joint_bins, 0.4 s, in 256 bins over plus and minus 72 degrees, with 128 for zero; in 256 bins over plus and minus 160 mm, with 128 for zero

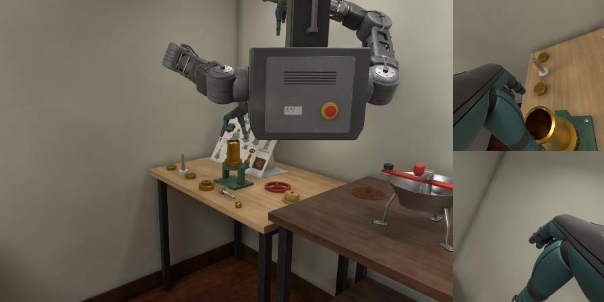R joints 125 16 -75 93 57 -102 80, 517 14 694, 52 1 -85, 84 -19 51, 96, tips 15 -12 123, 21 106 124, 4 106 125, -13 107 122. L joints 111 38 -121 121 -105 97 -32, 455 211 227, 0 0 -100, -38 -92 0, 71, tips 15 12 123, 15 -105 124, 6 -43 78, -10 -40 66. Torso joints 406. Base. Camera -1128 220 564, 97 1 -25, 1 -100 0

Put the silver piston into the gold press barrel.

128 128 128 128 128 128 128 255 128 128 128 128 128 128 128 128 128 128 128 128 129 129 128 128 127 129 130 182 128 122 129 128 132 129 128 127 127 128 128 128 128 128 128 128
